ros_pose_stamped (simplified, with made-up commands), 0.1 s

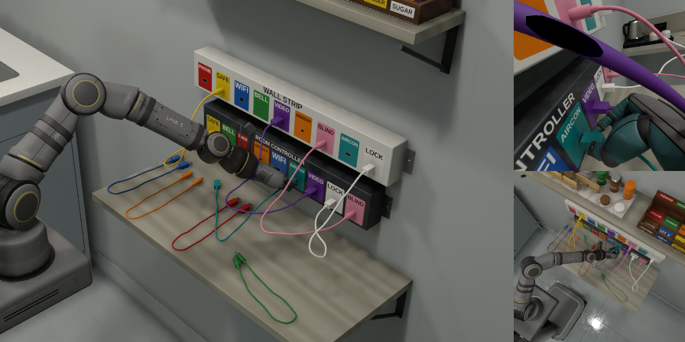R 648 -240 142, 82 3 -57, -6 -99 -13, 3, tips 10 28 103, 13 49 105, 5 38 53. Base. Camera -461 -1205 1139, 60 58 -55, 71 -70 3
pose: {position: {x: 0.6482, y: -0.2402, z: 0.1417}, orientation: {x: -0.884, y: 0.059, z: -0.461, w: 0.046}}
gripper: {position: 0.0030}
thumb: {thumb_x: 0.0100, thumb_y: 0.0279, thumb_z: 0.1034}
index: {index_x: 0.0133, index_y: 0.0492, index_z: 0.1048}
middle: {middle_x: 0.0055, middle_y: 0.0379, middle_z: 0.0528}
base: {forward: 0.0000, left: 0.0000, turn_left: 0.000}

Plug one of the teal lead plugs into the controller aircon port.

pose: {position: {x: 0.6588, y: -0.2368, z: 0.1421}, orientation: {x: -0.875, y: 0.063, z: -0.476, w: 0.063}}
gripper: {position: 0.0000}
thumb: {thumb_x: 0.0199, thumb_y: 0.0633, thumb_z: 0.0837}
index: {index_x: 0.0213, index_y: 0.0152, index_z: 0.0828}
middle: {middle_x: 0.0054, middle_y: 0.0381, middle_z: 0.0534}
base: {forward: 0.0002, left: 0.0000, turn_left: 0.000}
